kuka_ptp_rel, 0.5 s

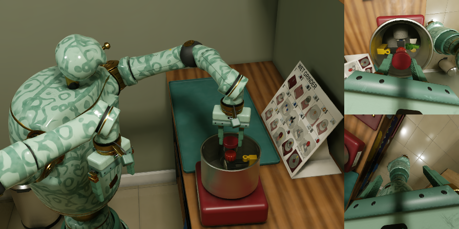R joints 161 55 -122 132 163 -105 116, 312 -229 327, 1 0 -100, -29 -96 0, 110. L joints 116 19 -97 74 145 -116 10, 548 99 270, -1 1 -100, -99 -12 1, 48. Torso joints 321. Base. Camera 767 -914 1091, -31 76 -57, 94 34 -6

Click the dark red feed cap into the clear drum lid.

L: PTP_REL {A1 -0.57, A2 0.05, A3 0.05, A4 0.29, A5 -0.75, A6 0.52, A7 -0.07}
L: GRIP(39.7)
